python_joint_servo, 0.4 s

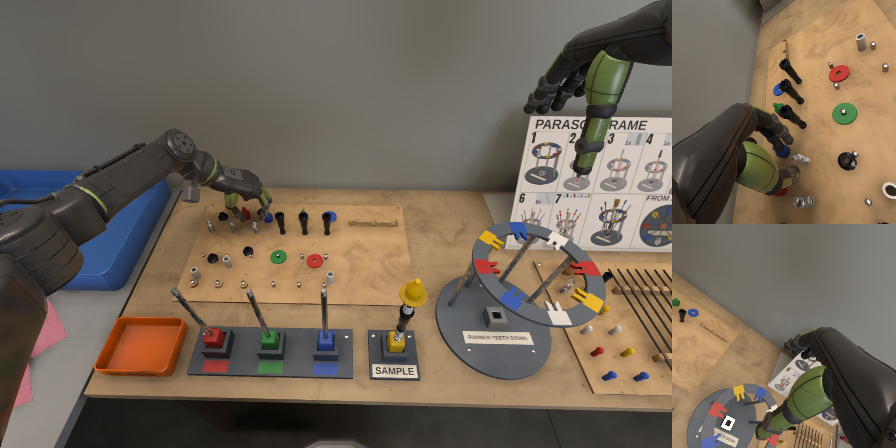R joints 108 63 -69 120 -95 98 -125, 423 -253 412, 0 0 -100, 100 0 0, 96, tips 15 -12 123, 21 106 124, 4 106 125, -13 107 122, -28 104 102. L joints 71 29 -81 44 114 -61 -69, 616 197 61, 0 0 -100, -32 95 0, 27, tips 15 -26 125, 24 -68 125, 6 -67 125, -10 -40 66, -22 -39 59. Torso joints 418. Base. Head 0 49. Camera 102 -1 618, 66 0 -75, 0 -100 0
right.servo_j([1.883, 1.096, -1.197, 2.086, -1.666, 1.709, -2.185])
right.gripper.move(0.096)
right.move_thumb(0.015, -0.012, 0.123)
right.move_index(0.021, 0.106, 0.124)
right.move_middle(0.004, 0.106, 0.125)
right.move_ring(-0.013, 0.107, 0.122)
right.move_little(-0.028, 0.104, 0.102)
left.servo_j([1.244, 0.503, -1.408, 0.761, 1.983, -1.064, -1.211])
left.gripper.move(0.027)
left.move_thumb(0.015, -0.026, 0.125)
left.move_index(0.024, -0.068, 0.125)
left.move_middle(0.006, -0.067, 0.125)
left.move_ring(-0.010, -0.040, 0.066)
left.move_little(-0.022, -0.039, 0.059)
torso.move(0.418)
base.move(0.000, 0.000, 0.000)
head.move(-0.001, 0.850)

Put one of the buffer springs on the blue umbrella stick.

left.servo_j([1.209, 0.464, -1.391, 0.690, 1.984, -1.055, -1.264])
left.gripper.move(0.021)
left.move_thumb(0.015, -0.030, 0.124)
left.move_index(0.024, -0.065, 0.125)
left.move_middle(0.006, -0.065, 0.125)
left.move_little(-0.022, -0.040, 0.059)
